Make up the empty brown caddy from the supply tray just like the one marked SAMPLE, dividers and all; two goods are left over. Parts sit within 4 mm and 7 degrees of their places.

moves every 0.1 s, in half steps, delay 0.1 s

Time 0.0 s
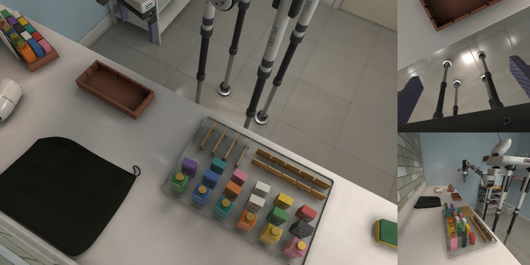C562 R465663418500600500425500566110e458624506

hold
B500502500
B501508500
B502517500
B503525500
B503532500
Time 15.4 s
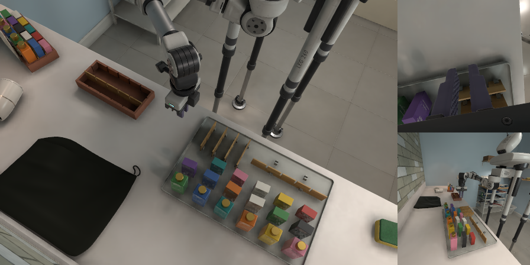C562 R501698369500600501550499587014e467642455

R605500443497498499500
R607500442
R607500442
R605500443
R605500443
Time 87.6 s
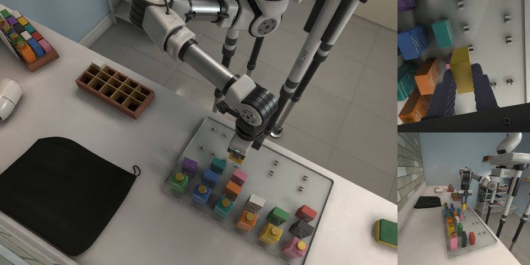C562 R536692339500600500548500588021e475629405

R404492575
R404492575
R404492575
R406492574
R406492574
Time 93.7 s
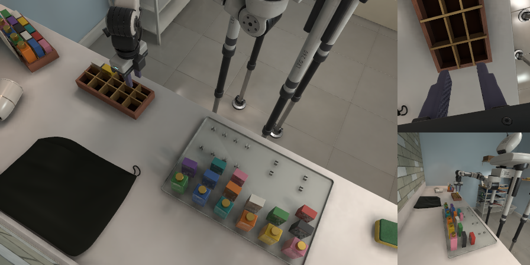C562 R462693393499600500550500586033e477643482

R589502420
R591502419499498498500
R591502419
R591500419
R589500420
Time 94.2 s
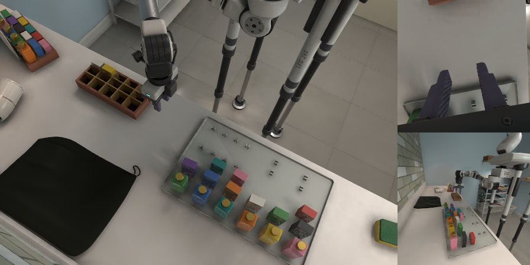C562 R485693373500600500549500587033e470638462

R591500419500498500500
R591500419
R590502417
R588502418499500498500
R589506420499498498500
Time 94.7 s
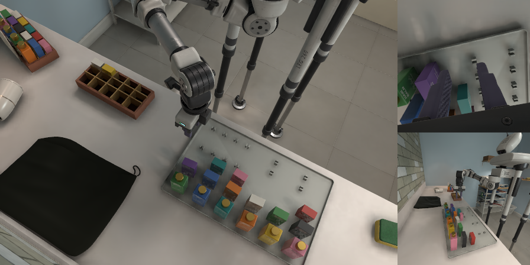C562 R508694352499600501549500587033e468634433

R585514424
R566540441
R543562462
R520562483
R506544495
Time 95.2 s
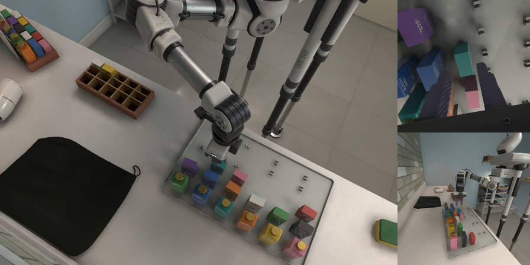C562 R527703335500600501548499588033e472636406

R500520500
hold
R498500501
hold
hold
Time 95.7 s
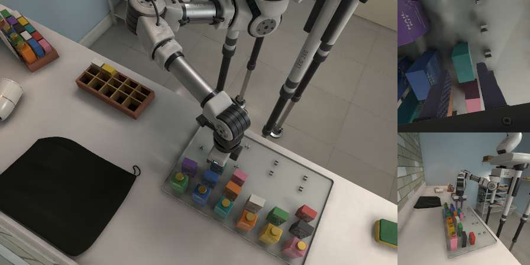C562 R527707335500600500548500588033e472638406

R500510500
R500520500
R500526500
R500524500
R500518500
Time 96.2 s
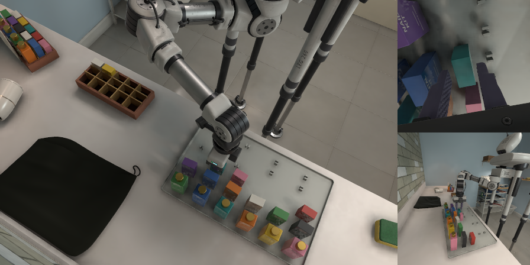C562 R527710335500600500548500588033e472639406

R500512500
hold
hold
hold
R500500500500500500467
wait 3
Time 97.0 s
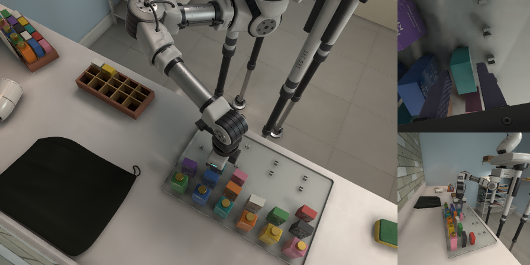C562 R527713335500600500548500588033e472641405

hold
hold
hold
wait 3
R500488500
R499472503
